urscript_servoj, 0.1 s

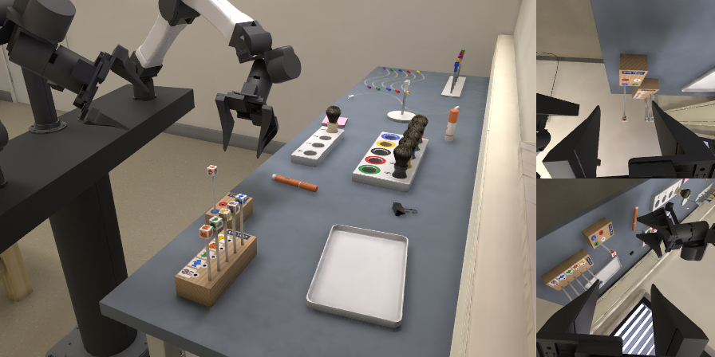R joints -2 -33 140 22 64 46, 338 -207 1007, 71 41 -57, 24 62 75, 75. L joints 27 48 69 40 43 -55, 478 -25 866, -10 -77 -63, 99 -6 -9, 75. Camera 754 -863 1246, -22 86 -46, 97 25 0
servoj([-0.0354, -0.5752, 2.4515, 0.3771, 1.1161, 0.7995]) # right
rq_move(0) # right
servoj([0.4709, 0.8392, 1.2113, 0.7045, 0.7530, -0.9515]) # left
rq_move(0) # left

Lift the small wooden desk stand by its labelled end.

servoj([-0.0024, -0.5469, 2.4356, 0.3637, 1.1263, 0.7384]) # right
servoj([0.4904, 0.9523, 1.1231, 0.7155, 0.7515, -1.0256]) # left
